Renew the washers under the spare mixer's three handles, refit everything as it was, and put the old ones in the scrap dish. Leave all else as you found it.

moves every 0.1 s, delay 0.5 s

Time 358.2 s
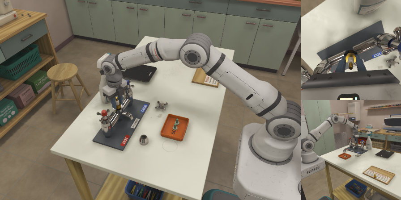C541 R459698465500600500568500574030e538605432

R500500499500558500500
R500500499500559500500
R500500499500559500500
R500500499500558501500
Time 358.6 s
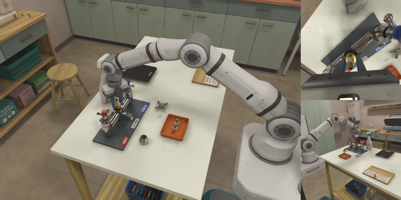C541 R459698465500600500589500546030e538605432

R500500499500558501500
R500500499499559501500
R500500500500559501500
R500500500500558501500
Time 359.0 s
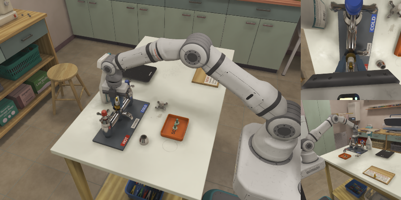C541 R459698465501600500594499466030e538605432

R500500500500558501500
R500500500500559501500
R500500500500559501500
R500500500500558501500
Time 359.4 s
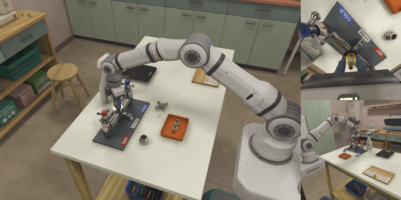C541 R459698465501600500537500407030e538605432

R500500500500558501500
R500500500500559501500
R500500500500559501500
R500500500500559501500
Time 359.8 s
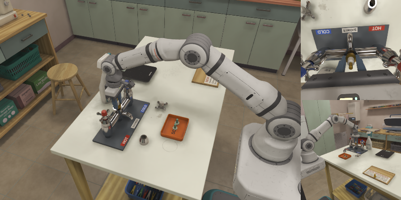C541 R459698465501600500456500410030e538605432

R500500500500558501500
R500500500500558501500
R500500500500559501500
R500500500500559501500
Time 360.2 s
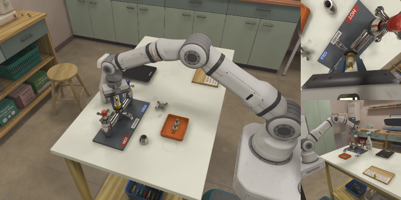C541 R459698465501600500404501472030e538605432

R500500500500559501500
R500500500500553501500
R500500500501544500500
R500500500501530500500
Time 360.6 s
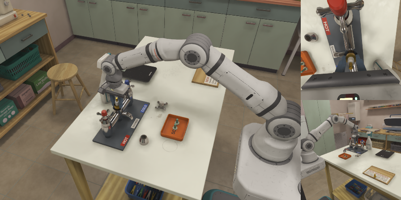C541 R459698465501600499415501552030e538605432

hold
hold
R500500500500500500500
hold
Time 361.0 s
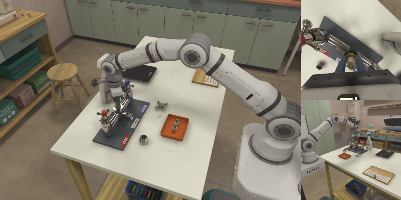C541 R458698465501600499476501597030e538605432

hold
R500500500501500500513
hold
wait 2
R501499500500493500500
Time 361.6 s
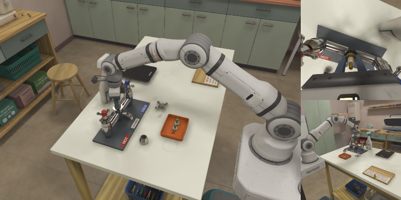C541 R458698465501600499495501600030e538605432

R501499500500480500500
R500500500500465500500
R500500500500452500500
R500500500500445500500
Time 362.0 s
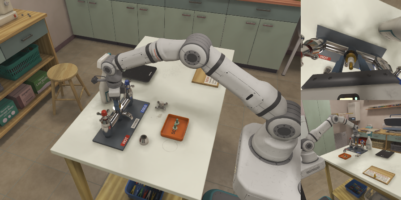C541 R458698465501600500495500600043e538605432

R500499500500442500500
R500500500500441500500
R500500500500441500500
R501500500500442500500
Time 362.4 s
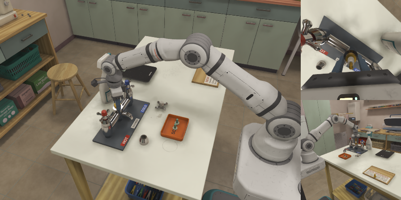C541 R459698465500600500461500592043e538605432

R501499500500442500500
R500499500501442500500
R500500500501441500500
R500500500500441500500
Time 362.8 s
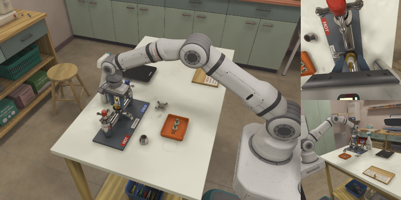C541 R458698465500600500406500533043e538605432

R500500500500442500500
R500500500500442500500
R501500499501441500500
R501500500501441500500
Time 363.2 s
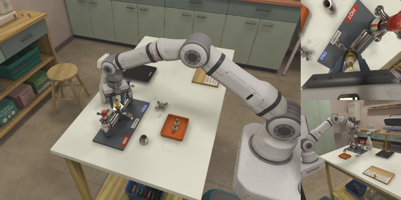C541 R458698465500600500412500453043e538605432

R500499500501442500500
R500500500500442499500
R500500500500441499500
R500500500500441500500
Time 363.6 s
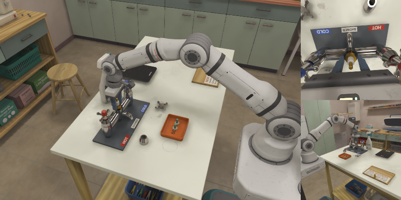C541 R458698465500600499476499403043e538605432

R500499500501442500500
R501499500501442500500
R500499500500442500500
R500500500500441500500
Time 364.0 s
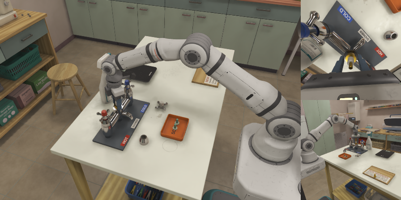C541 R459698465501600500556499417043e538605432

R500500500500441500500
R500500500500447500500
R500499500500457500500
R501500500500471500500
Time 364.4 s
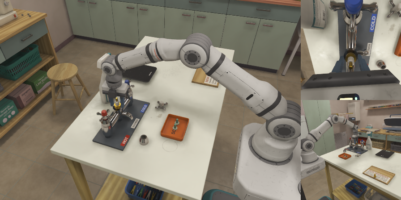C541 R459698465501600500599499486043e538605432

R501499500500486500500
R500500500
hold
R500500500500500500478
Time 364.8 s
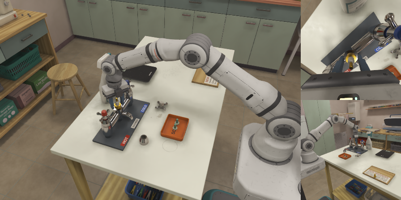C541 R458698465501600500580500560043e538605432

hold
hold
hold
hold
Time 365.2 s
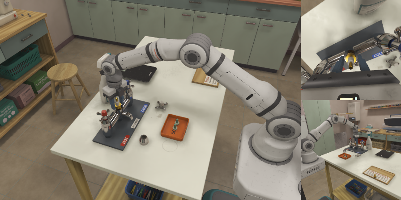C541 R459698465501600500567500574043e538605432

hold
R500500500500507500500
R500500500500520500500
R500500500500535500500
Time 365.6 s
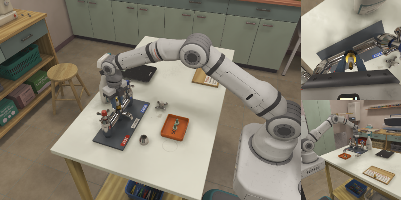C541 R459698465501600500567500574030e538605432

R500500500500548500500
R500500500500556500500
R500500500500558501500
R500500500500558501500
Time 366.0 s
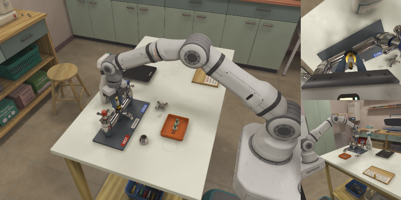C541 R459698465501600500572500569030e538605432

R500500500500559500500
R500500500500559501500
R500500500500559501500
R500500500500558501500
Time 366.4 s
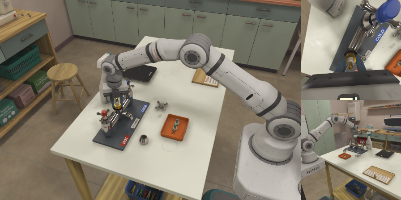C541 R459698465501600500600499507030e538605432

R500500500500558501500
R500500500500559501500
R500500500500559501500
R500500500500558501500
